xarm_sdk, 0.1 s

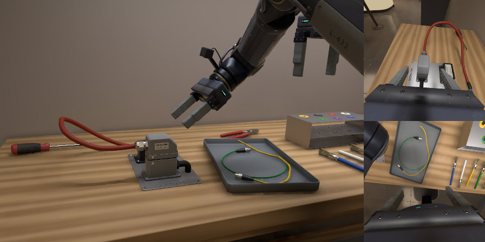R 446 -10 1122, 0 0 -100, 0 -100 0, 110. L 609 251 998, 15 75 -64, 98 -20 0, 82. Camera 19 602 1167, 83 -49 -25, -50 -86 2
right.set_servo_cartesian([445.6, -10.4, 1122.0, 180.0, 0.1, 0.0])
right.set_gripper_position(850)
left.set_servo_cartesian([609.3, 251.5, 998.4, 179.9, -50.2, 78.8])
left.set_gripper_position(634)

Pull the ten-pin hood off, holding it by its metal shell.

right.set_servo_cartesian([445.9, -10.2, 1121.9, 180.0, 0.1, 0.0])
left.set_servo_cartesian([612.1, 274.2, 976.4, 179.9, -50.2, 78.7])
left.set_gripper_position(526)
